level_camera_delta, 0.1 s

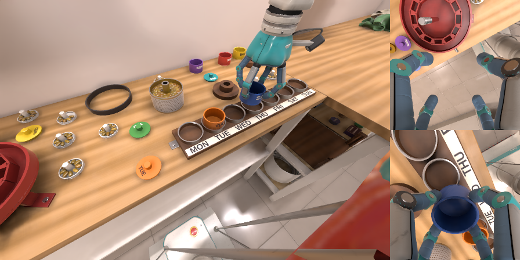R 151 216 305, 0 100 -1, -70 -1 -71, 52, tips 0 -32 123, 33 0 123, 0 33 123, -33 0 122. L -358 48 -6, 1 100 0, 71 -1 70, 76, tips 0 45 123, 45 0 123, 0 -45 123, -45 0 123. Base. Head -30 52. Camera 314, 0 79 62, 100 0 0

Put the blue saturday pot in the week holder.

R545504528501501500485t500512496i482500494m500480494r518500494 L500500500500500500501t500500500i500500500m500500500r500500500
